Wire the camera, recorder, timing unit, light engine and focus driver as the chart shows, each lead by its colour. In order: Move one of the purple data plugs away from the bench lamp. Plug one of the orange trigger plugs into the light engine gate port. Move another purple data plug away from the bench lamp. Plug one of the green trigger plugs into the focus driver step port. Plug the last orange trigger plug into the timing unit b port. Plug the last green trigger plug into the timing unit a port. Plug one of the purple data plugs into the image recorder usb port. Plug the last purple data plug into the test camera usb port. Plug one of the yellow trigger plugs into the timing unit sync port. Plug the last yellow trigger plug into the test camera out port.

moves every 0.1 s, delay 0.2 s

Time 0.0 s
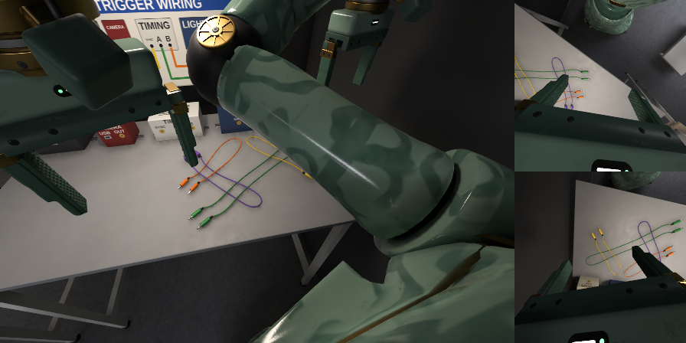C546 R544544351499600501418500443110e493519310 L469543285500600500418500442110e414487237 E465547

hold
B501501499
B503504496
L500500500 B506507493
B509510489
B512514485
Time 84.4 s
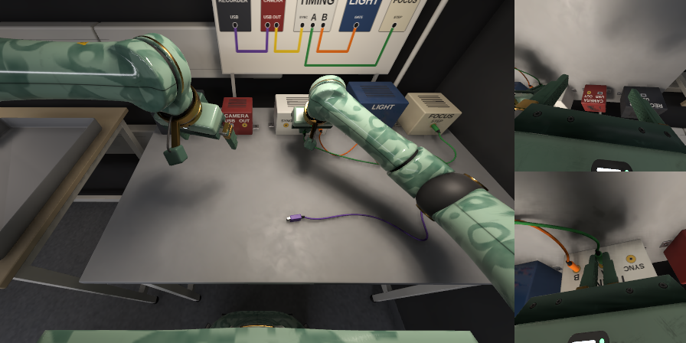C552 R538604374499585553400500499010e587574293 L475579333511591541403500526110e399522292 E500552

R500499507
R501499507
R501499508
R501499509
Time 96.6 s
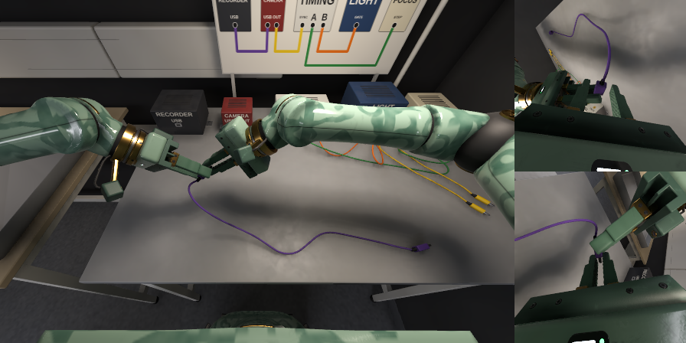C552 R473583316419558498444424532011e589549301 L474583312574567509436565541037e374542266 E500552

L500499500500500500463
hold
hold
L500500499
hold
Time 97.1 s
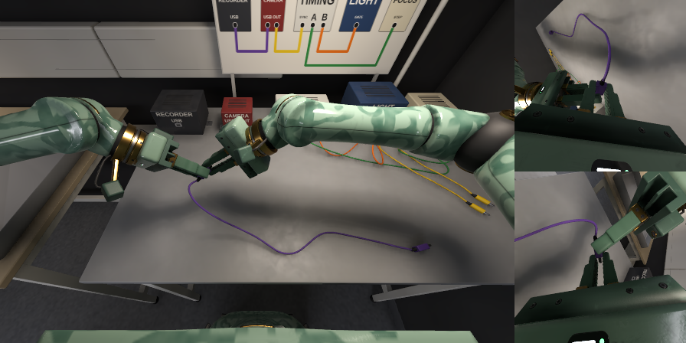C552 R473583316419558498444423532011e589549301 L474583312574567508436565541017e374542266 E500552

hold
hold
R500500500500500500521
hold
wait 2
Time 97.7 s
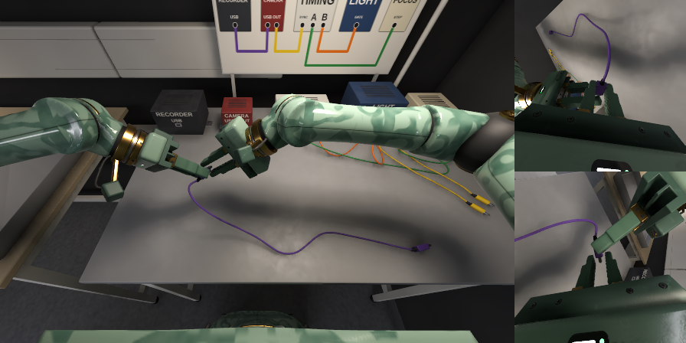C552 R473584316419558498444424532031e589549301 L474583312574567509436565541017e374542266 E500552

R504495499
R511489499
R520481500 L495498503501499502500
R528474500 L486496508502497504500
R531473500 L475497516504495507500
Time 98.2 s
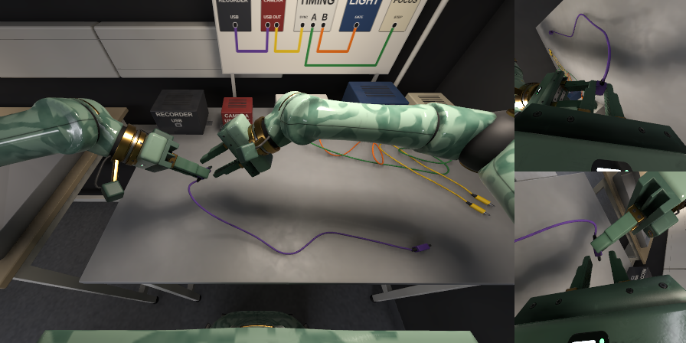C552 R475581315419558498444424532032e591548301 L474583312574567508436565541017e374542266 E500552

R530479499 L466501525505491511500
R525485499 L461506534506488514500
R518490500 L457510540506486517500
R510494500 L456513542506485519500
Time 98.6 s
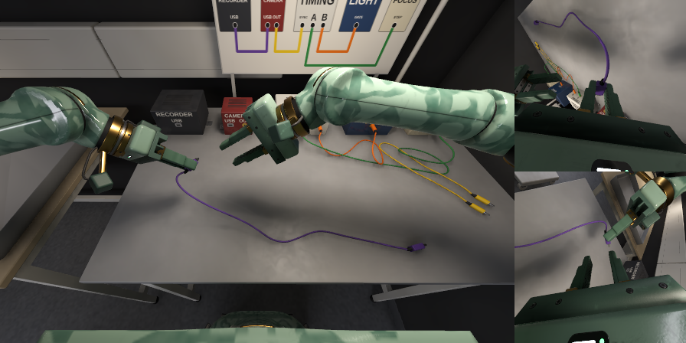C552 R488571316419558498444423532032e602543296 L464583319565574518427556538017e372540263 E500552

L455513543505484519500
L455512543504484520500
L456512542503485520500
L459514543502486519500e515496523
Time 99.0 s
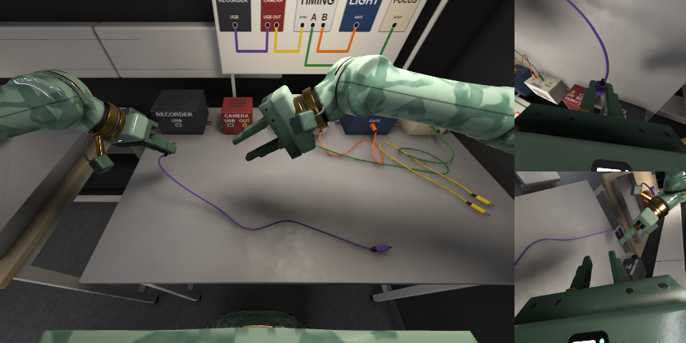C552 R493568316419558498444423532032e606542294 L446588337539585535408532524017e373538266 E500552

L465517545501487516500e520498528
L474517542500490512500
L486517535500495507500
L494514526501498504500
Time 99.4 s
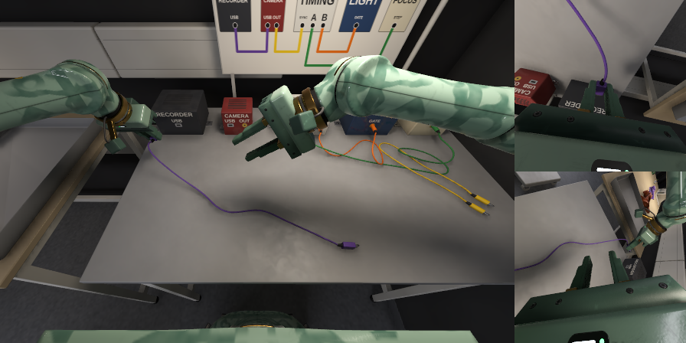C552 R493569316419558498444424532032e606542294 L428595356508591542400506505017e379537276 E500552

L498510518
L500506510
L501502504
hold
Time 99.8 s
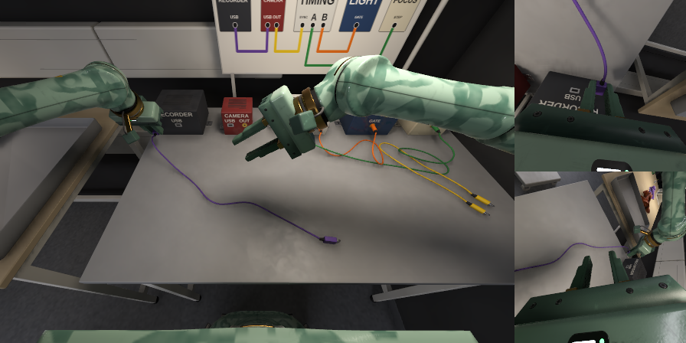C552 R493569316419559498444424532032e606542294 L424601368499591542400499500017e387540284 E500552

L501500499
hold
hold
hold
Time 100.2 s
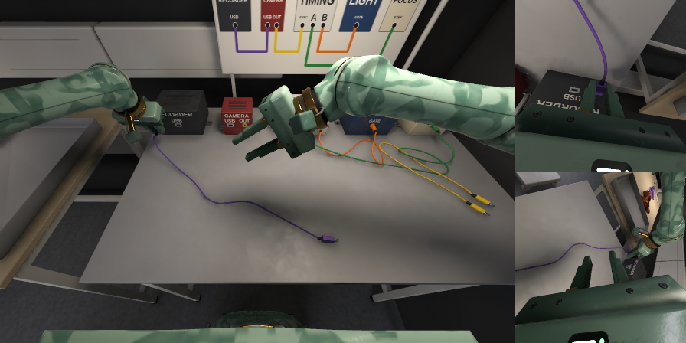C552 R493569316419558498444424532032e606542294 L424602369499591542400499500017e387541284 E500552

hold
L502500500
L505500501
L506500501
L506501500
L505501500
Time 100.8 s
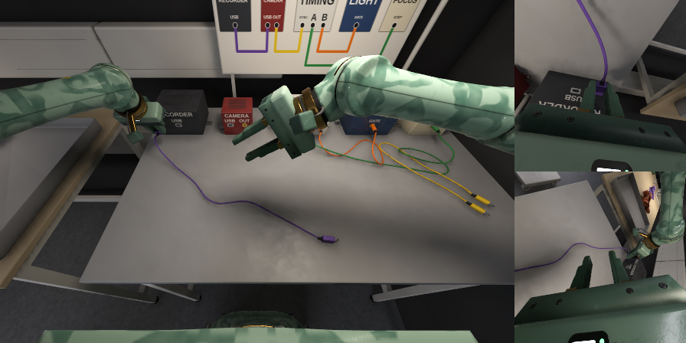C552 R493569316419558498444424532032e606542294 L425602369499591542400499500017e388541285 E500552

L505501501
L505501501
L506500500500500499500
L506500500
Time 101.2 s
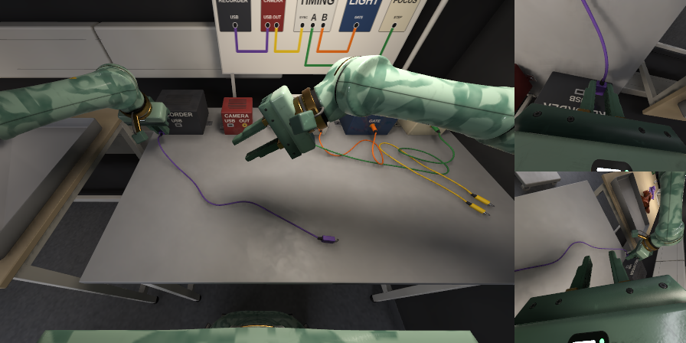C552 R493569316419558498444424532032e606542294 L428602370499591542400499500017e389541286 E500552

L506501501
L505501501
L505500501499499500500
L505500500
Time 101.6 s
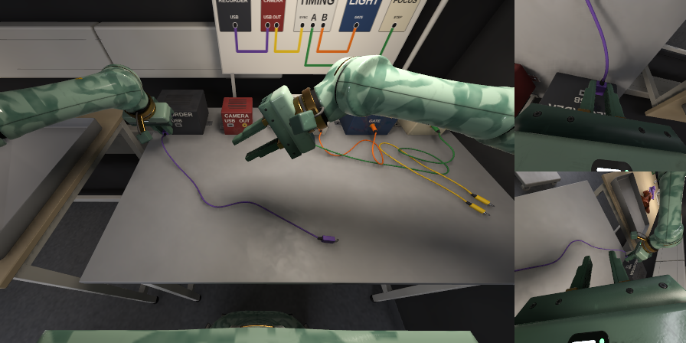C552 R493569316419558498444424532032e606542294 L430603370500591542400500500017e390541287 E500552

L506501500
L506501500
L505501501
L505500502
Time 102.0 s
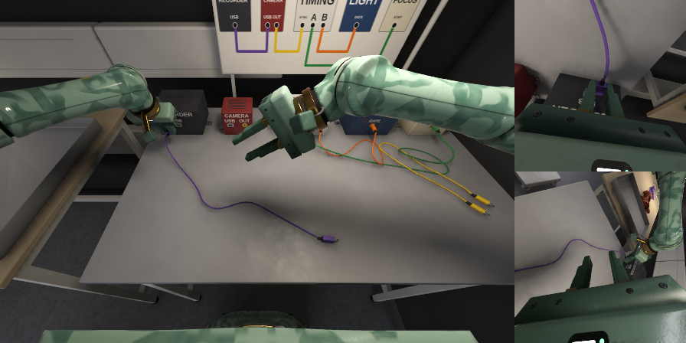C552 R493569316419558498444424532032e606542294 L432604371500591541400500499017e392542288 E500552

L505500502
L505500502
L504500502
L504500503
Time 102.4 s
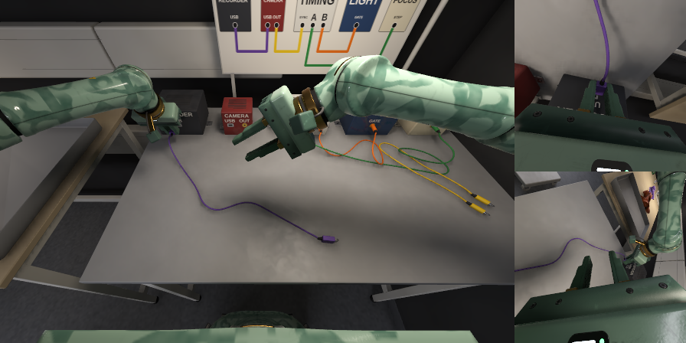C552 R493569316419558498444424532032e606542294 L435604372500591541400500499017e394542290 E500552

L503500504
L502500505
L500499505
L499499505
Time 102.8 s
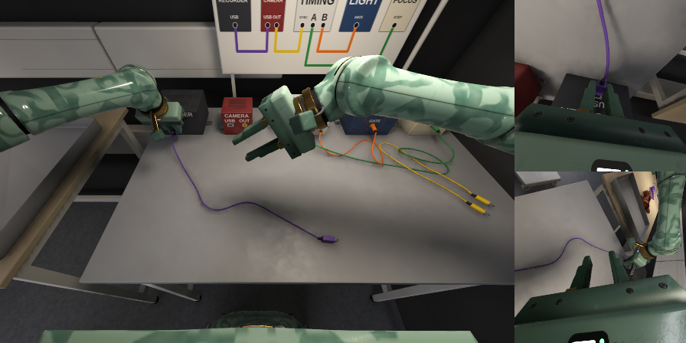C552 R493569316419558498444424532032e606542294 L436605373500591541400500499017e396542291 E500552

L500499506
L500499507
L500499508
L500499509
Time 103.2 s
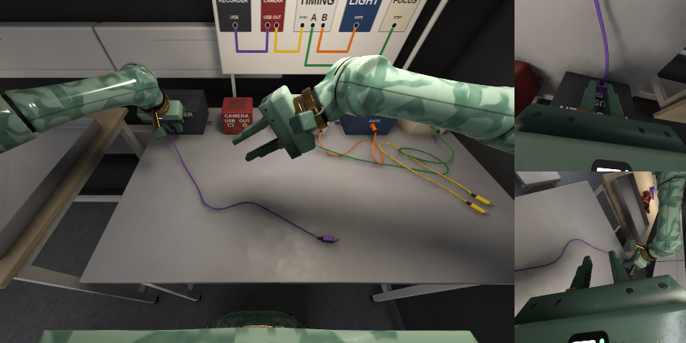C552 R493569316419558498444424532032e606542294 L436605375500592540400500499017e397543293 E500552

L500499510
L500499509
L500499501501500500500
hold
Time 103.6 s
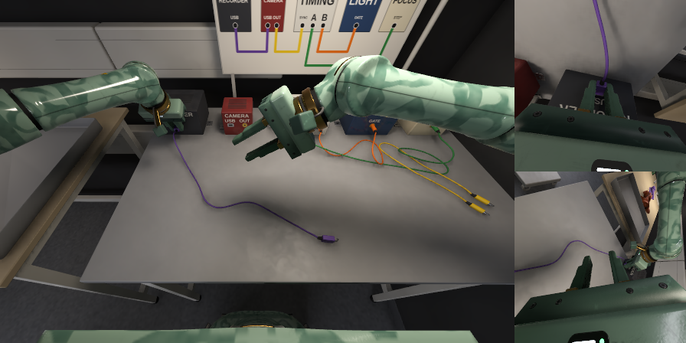C552 R493568316419558498444423532032e606542294 L436605377500592540400500499017e399543294 E500552

hold
hold
hold
hold
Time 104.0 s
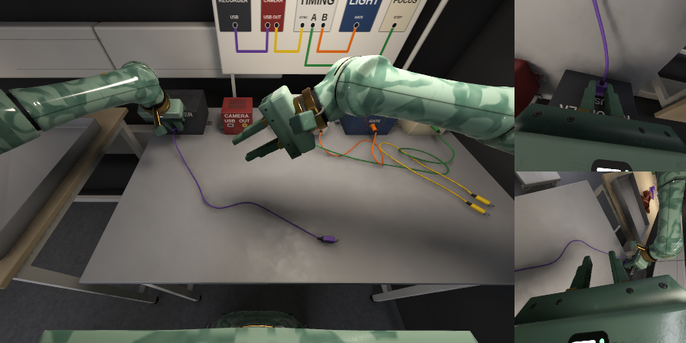C552 R493569316419558498444424532032e606542294 L436605376500592540400500499017e399543293 E500552

L500499500
L500499499
L500499499501500500500
hold
hold
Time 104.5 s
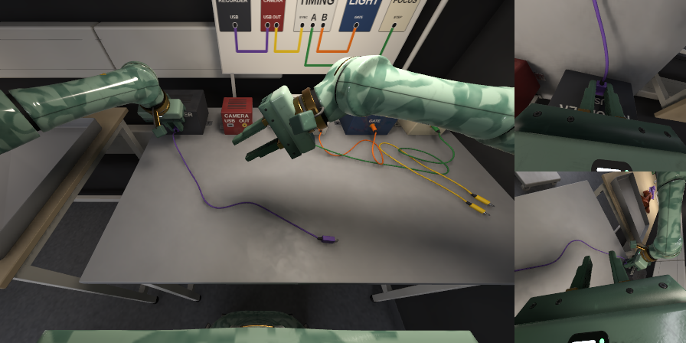C552 R493569316419558498444424532032e606542293 L436605376500592540400500499017e398543293 E500552

L501499499500500500519
hold
hold
hold
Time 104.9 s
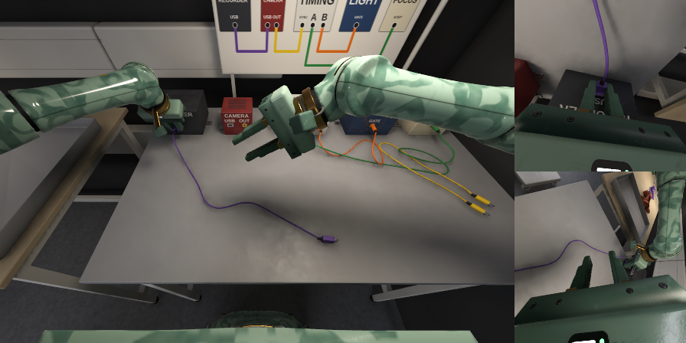C552 R493569316419558498444424532032e606542293 L436605376500591541400500499028e398543293 E500552

L499498499
L500490496
L500481493
L500472489
L500465484
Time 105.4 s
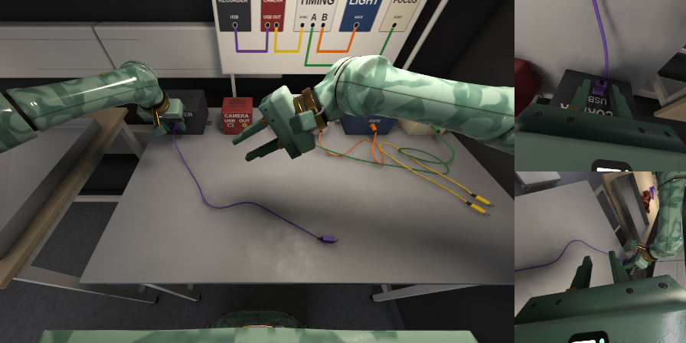C552 R493569316419558498444424532032e606542293 L436603375500591541400500499036e397542292 E500552

L500461478
L500463473
L500469474
L500476479
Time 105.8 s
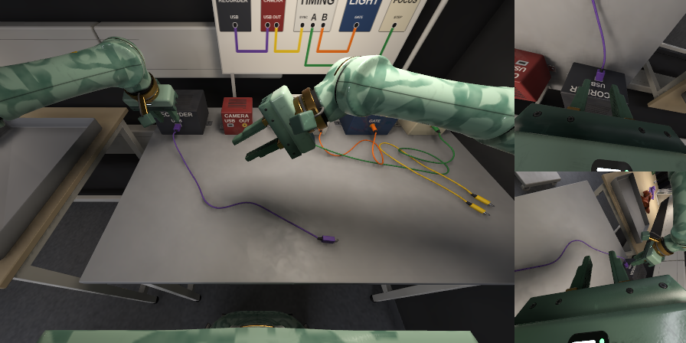C552 R493569316419558498444424532032e606542293 L436589369500591541400500499036e392535289 E500552

L500483485
L501489490
L501495494
hold
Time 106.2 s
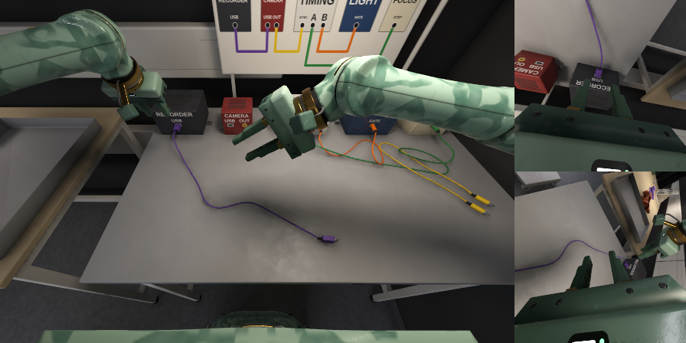C552 R493569316419558498444424532032e606542294 L436578360500591541400500499036e387530284 E500552

hold
L500499500
B500501500
B499508500
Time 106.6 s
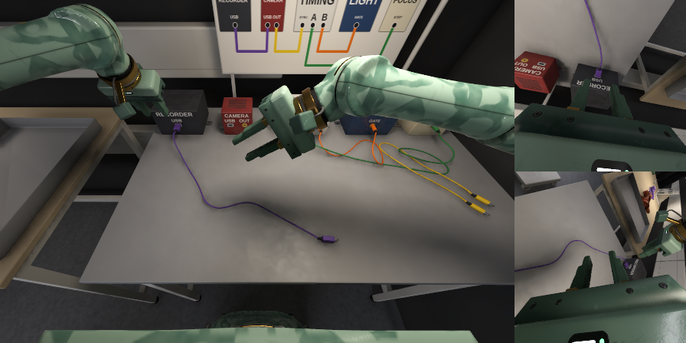C552 R493569316419558498444424532032e606542294 L436577358500591541400500499036e387529283 E500552

B499520500
L497500499501500499500 B498532499
B498538499
L498500499 B498538499
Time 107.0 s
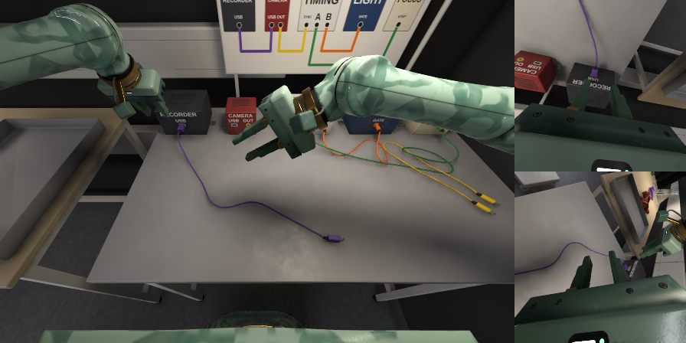C552 R493569316419558498444423532032e607542294 L436577359499591541400499499036e388529283 E500552

B498532499
B499519500
hold
hold
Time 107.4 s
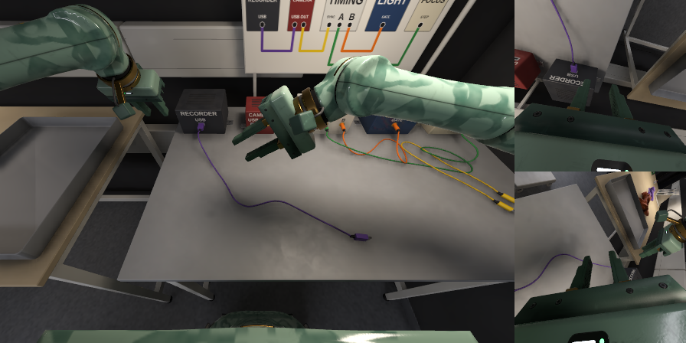C552 R493569316419559498444424532032e608542294 L437577359500591541400501499036e388530283 E500552

hold
hold
hold
hold
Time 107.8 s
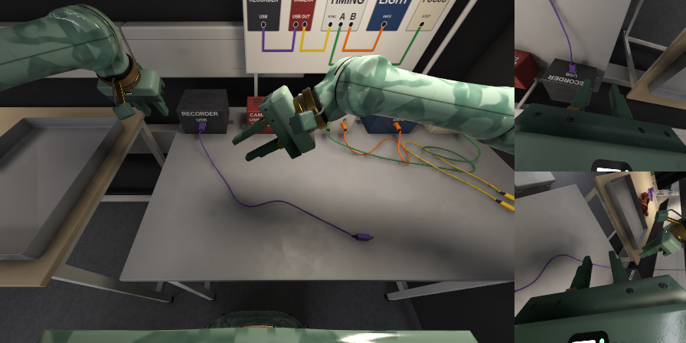C552 R493569316419558498444424532032e606542294 L436577359500591541400500499036e386530283 E500552

hold
R510503496498504497500
R522508492495509494500
R534511488493514492500
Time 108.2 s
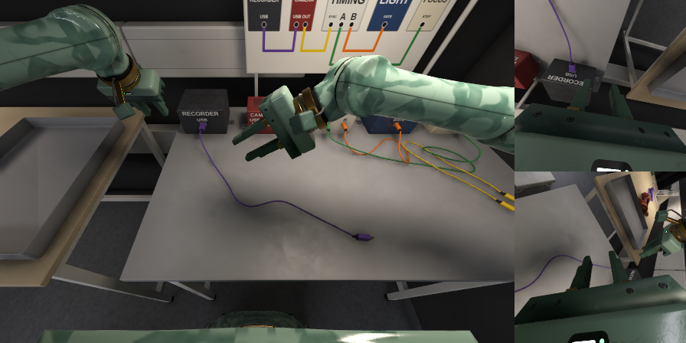C552 R493569316419559498444424533032e606542293 L436577359500591541400500499036e386530283 E500552

R543515485490517491500
R550518482487520490500
R553519480485522490500
R554519479484522491500
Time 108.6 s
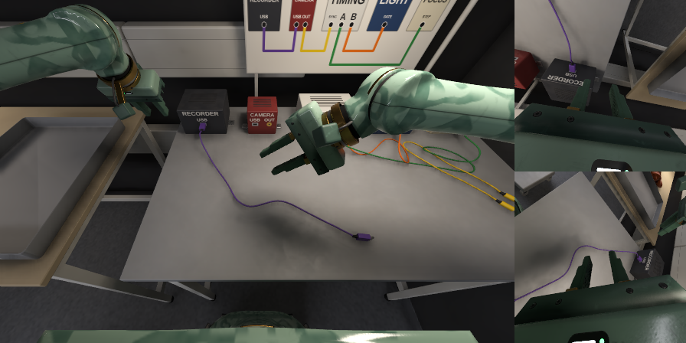C552 R509575311428569507445436554032e616537286 L436577359500591541400500499036e386530283 E500552

R555520479483522492500
R555520479482522493500
R554519478482523495500
R554519477481523497500
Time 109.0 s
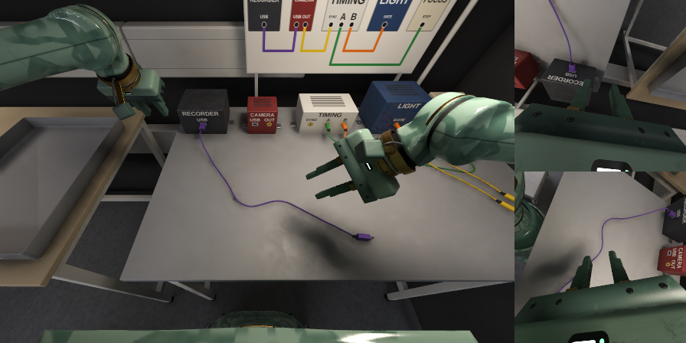C552 R533583302440579511461459583032e630535268 L436577359500591541400500499036e386530283 E500552

R554520477481523499500
R551524478482522500500
R545528480484520501500
R532531486488514501500
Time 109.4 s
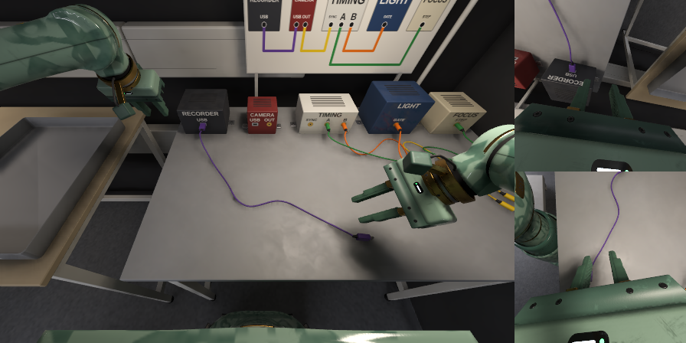C552 R556591293446584509492485599032e639537244 L436577359500591541400500499036e386530283 E500552

R519531492493508501500
R509525497
R503517499499501499500
R500508500
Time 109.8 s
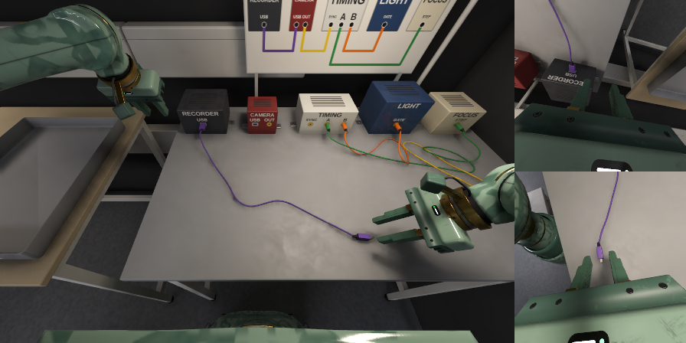C552 R568604288445584506511500599032e641538230 L436577359500591541400500499036e386530283 E500552

hold
R500500499500500500500
hold
hold
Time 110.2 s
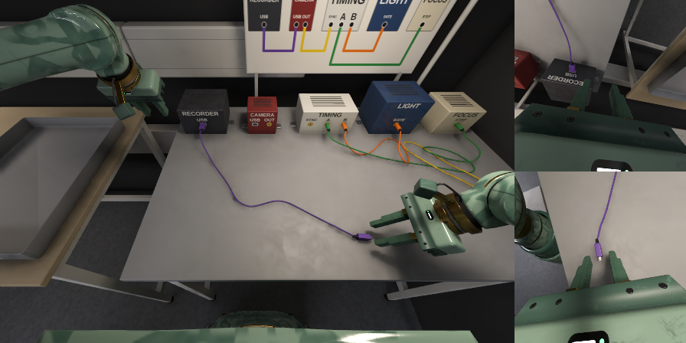C552 R568608288446584506511500599032e641539231 L436577359500591541400500499036e386530283 E500552

hold
R499501500
R497503499
R497504499
R499504499
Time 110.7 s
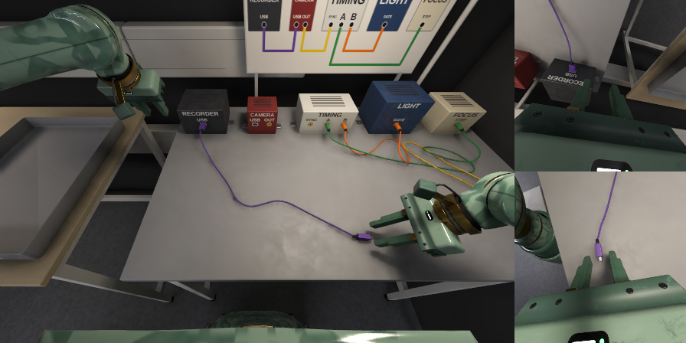C552 R567608288446584506511500599032e641539231 L436577359500591541400500499036e386530283 E500552

R500504499
R500504499
R499505500
R499505500
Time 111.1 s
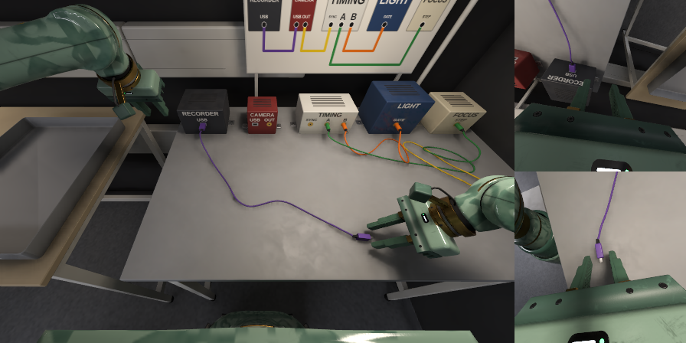C552 R567610288446584506511500599032e641539232 L436577359500591541400500499036e386530283 E500552

R500505500
R501505499
R500504499
R500504500
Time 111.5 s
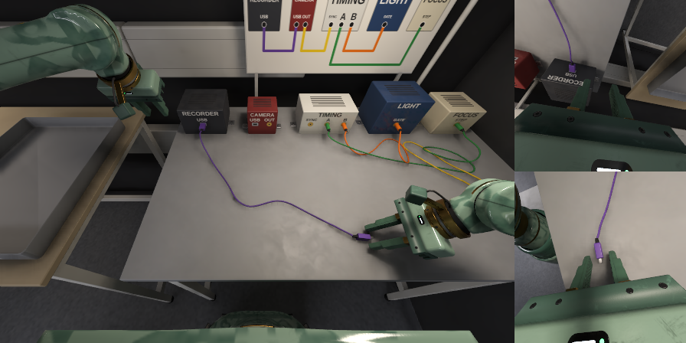C552 R567613288446584506511500599032e641539233 L436577359500591541400500499036e386530283 E500552

R500505500
R500506500
R500500500
hold
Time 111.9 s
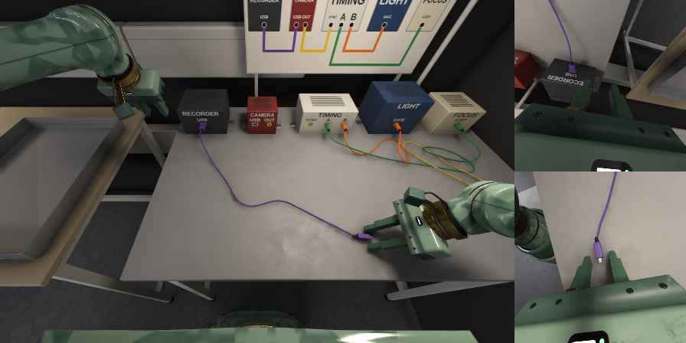C552 R567614288446584506511500599032e641540234 L436577359500591541400500499036e386530283 E500552

hold
hold
hold
hold
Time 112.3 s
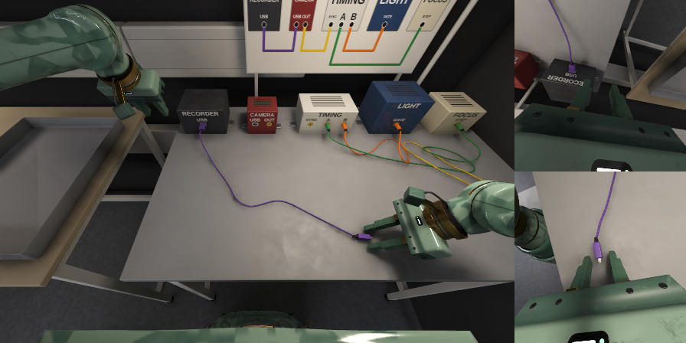C552 R567614288446584506511500599032e641540234 L436577359500591541400500499036e386530283 E500552

R500500499500500500468
hold
hold
hold
hold
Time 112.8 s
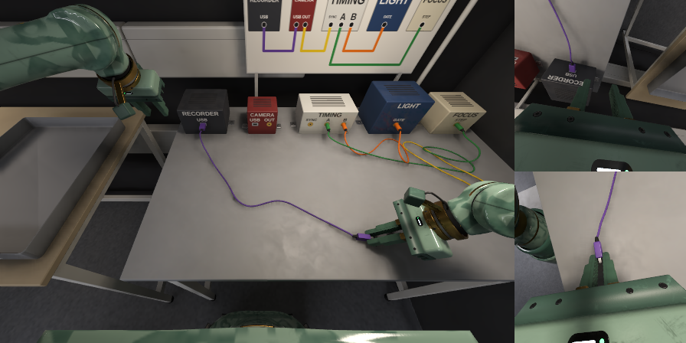C552 R567614288446584506511500599011e641540234 L436577359500591541400500499036e386530283 E500552

hold
R500488500 L506498496500502499500
R498476501501500500500 L512497493500504498500
R491466506505496500500 L518494489500505496500
R482461512509491500500 L523493486500507495500
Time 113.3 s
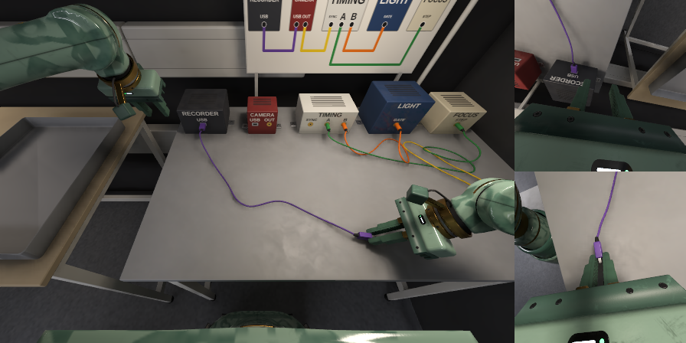C552 R567610288446584506511500599011e641539233 L438577357502591541400501501036e386529283 E500552

R471467521514486500500 L526493484500508494500
R461477529519482501500 L529493483499509494500
R455485532522479503500 L529493483499510494500
R454489532523479504500 L530493482499510494500
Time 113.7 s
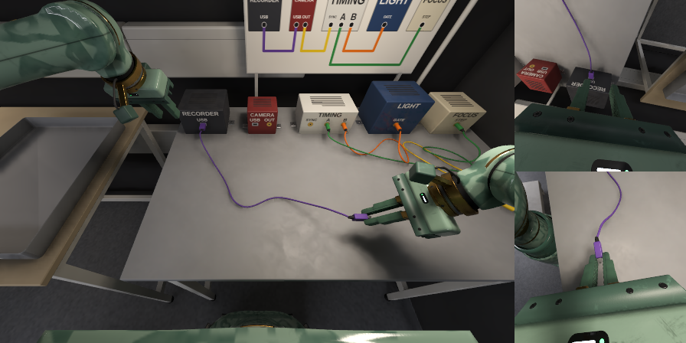C552 R557596295445583511495483599011e640538237 L448574351513591541401509512036e386529283 E500552

R454491531522479506500e486504544 L529492481499509494500
R454492530522479508500 L529491481498509494500
R454492530521479510500 L529492482498509494500
R454491530520479511500 L529492482498509494500
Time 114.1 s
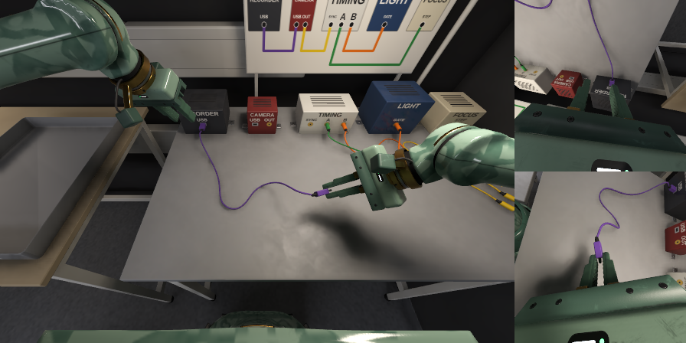C552 R537591308435574517468452582011e635540258 L461571344526589536405517525036e386529283 E500552

R454491529519479513500 L530492481498509494500
R454491528518479514500 L530493481498509494500
R454491528517479516500 L530497483498509494500
R455491527516480517500 L530502486498508494500
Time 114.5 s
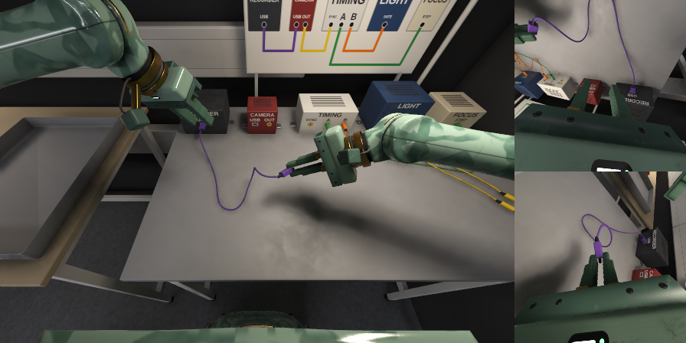C552 R517588321418556513457426552011e625546274 L474567336538588530411526537036e389529285 E500552

R462492523513483515500 L528510491498506496500
R471494517510487512500 L525517496498505497500
R480496512506491509500 L519519500
R487497508503494506500 L513517502
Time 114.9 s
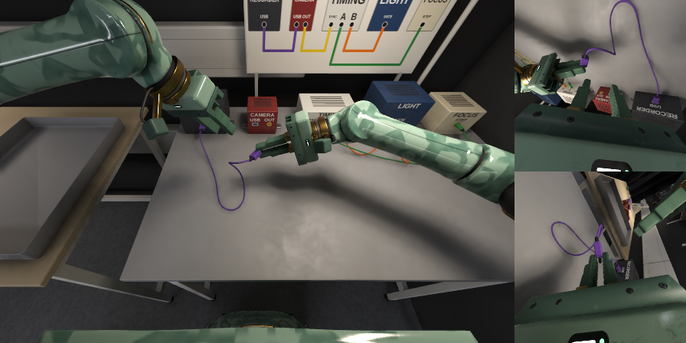C552 R500584331406535498465409524011e610562286 L487570331547586522417533545036e393531289 E500552

R493498504502497503500 L508512501
L504507501
L502503501
hold
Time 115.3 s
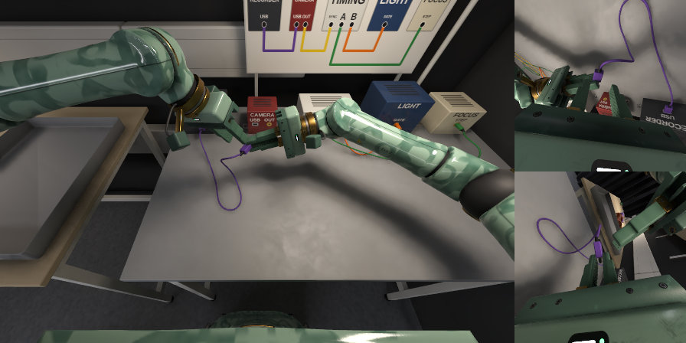C552 R495583334404528492471406517011e601568289 L492576331548585521418534547036e398535293 E500552

hold
hold
L502501499
L505503498
L506505498500501499500
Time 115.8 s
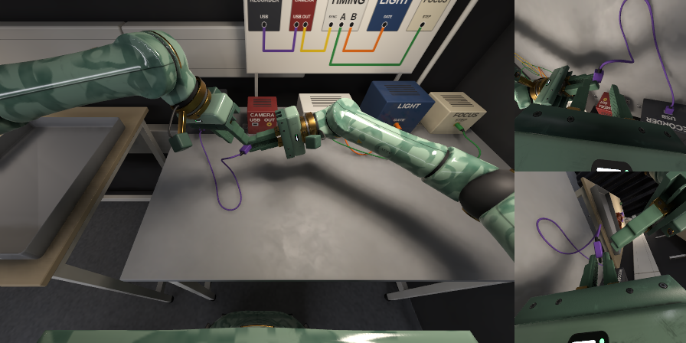C552 R495583334404528492471406517011e601568289 L492577332548585521418534546036e398536293 E500552

R500499499 L506507498
L505508498
L504509497
L503508498
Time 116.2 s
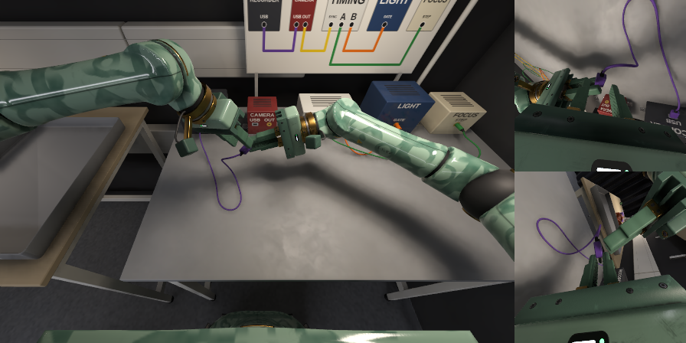C552 R495583334404528492471406517011e601568289 L495580331549585521419535547036e399538294 E500552

L502506498
L501504499
L501503499
hold
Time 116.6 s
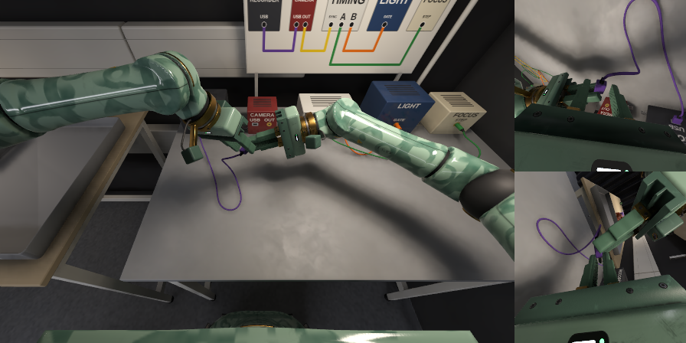C552 R495583334404528492471406517011e601568289 L496583330549585521419535547036e400540294 E500552

L500500499
L500499499500500500464
hold
hold
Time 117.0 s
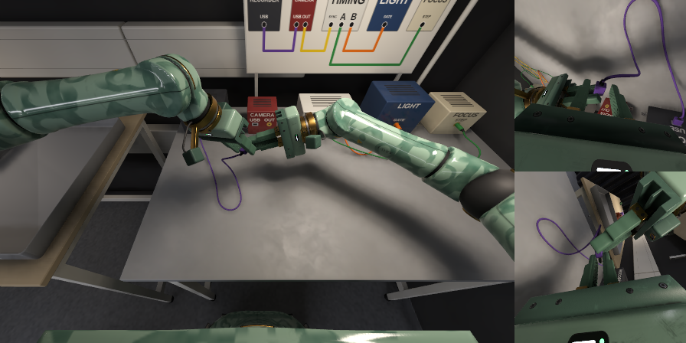C552 R495583334404528492471406517011e601568289 L496584330549585521419535547035e400540295 E500552

hold
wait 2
R500500499500500500521
hold
hold
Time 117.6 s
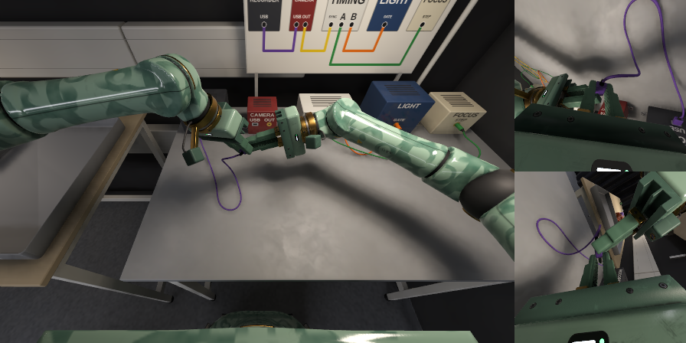C552 R495583334404528492471406517013e601568289 L496584330549585521419535547017e400540295 E500552

R500499500
R505497500
R513493500
R524488501 L497498503501498501500
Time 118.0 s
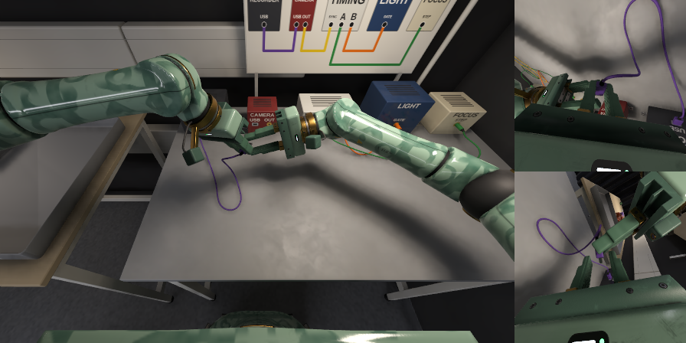C552 R495583334404528492471406517032e601568289 L496584330549585521419535547017e400540295 E500552

R533483502 L493495509502494504500
R536484502e518497488 L490498519503488507500
R534488502e515501487 L492506529505483510500
R528493501e510502490 L494514536505480513500
